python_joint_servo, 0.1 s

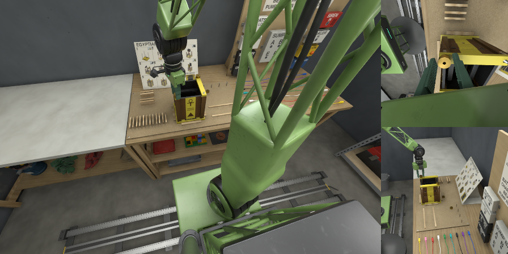R joints -16 6 133 0 42 -88, 495 122 195, 0 0 -100, 97 23 0, 35. Torso joints 546. Camera 11 177 599, 57 -15 -81, -25 -97 0
arm.servo_j([-0.273, 0.097, 2.319, 0.002, 0.729, -1.530])
arm.gripper.move(0.035)
torso.move(0.546)

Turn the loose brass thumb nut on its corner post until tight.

arm.servo_j([-0.273, 0.097, 2.319, 0.000, 0.729, -1.886])
